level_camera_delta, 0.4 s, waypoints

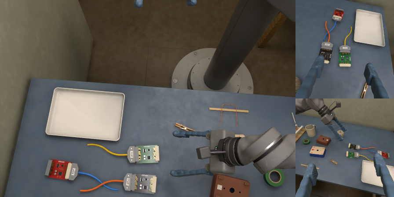R 38 580 437, 5 54 -84, -95 -22 -20, 124. L 77 771 94, -66 75 7, 9 -1 100, 90. Camera 975, -1 95 31, 100 1 0

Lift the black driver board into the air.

R500500500500500500500 L418621428499502507500
